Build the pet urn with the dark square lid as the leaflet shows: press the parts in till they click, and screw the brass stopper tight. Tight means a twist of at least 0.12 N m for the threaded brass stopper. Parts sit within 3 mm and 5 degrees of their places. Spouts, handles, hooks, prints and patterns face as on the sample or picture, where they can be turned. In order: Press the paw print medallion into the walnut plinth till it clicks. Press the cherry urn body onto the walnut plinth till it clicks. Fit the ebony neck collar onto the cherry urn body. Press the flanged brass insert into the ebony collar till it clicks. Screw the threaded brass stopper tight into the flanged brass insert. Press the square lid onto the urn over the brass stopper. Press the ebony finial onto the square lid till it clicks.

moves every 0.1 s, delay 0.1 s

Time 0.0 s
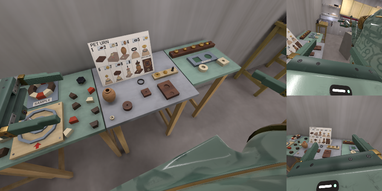C554 R587556322446506584581477554110e584609246 L455555292595508531530502405110e386587214 E475554

hold
B500498501
B501493502
R501500500 B501485504
B502477507
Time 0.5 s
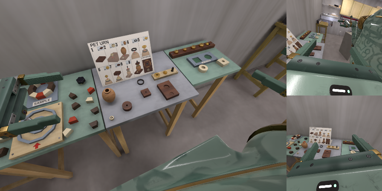C554 R588555322446506584581477554110e584609245 L455555292595507531530502405110e386587215 E475554

B503471509
B504465511
B504458513
B505453515
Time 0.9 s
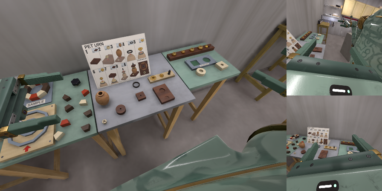C554 R588555322446506584581477554110e583609244 L455555292595507531530502405110e385587214 E475554

L502499500 B505449516
B506446517
B506443517
B506441518
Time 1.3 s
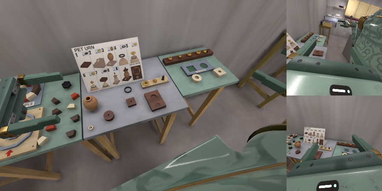C554 R588555322446506584581477554110e582609244 L455555292595508531530502405110e384587214 E475554

B506441518
B506442518
B506443517
B506445517
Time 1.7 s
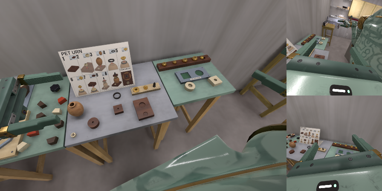C554 R587556322446506584581477554110e582609244 L455555292595508531531502405110e383587214 E475554

B505448516
B505452515
B504458513
B504464511
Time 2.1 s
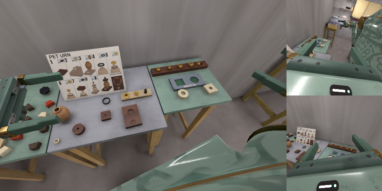C554 R587556322446506584581477554110e582609244 L455555292595508531530502405110e384587214 E475554

B503470509
B502477507
B501484505
B501491503
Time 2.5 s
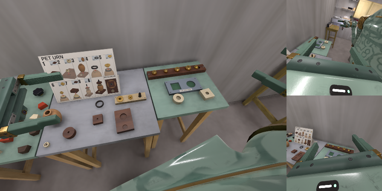C554 R587556322446506584581477554110e583609245 L455555292595508531530502405110e385587214 E475554

hold
hold
hold
hold
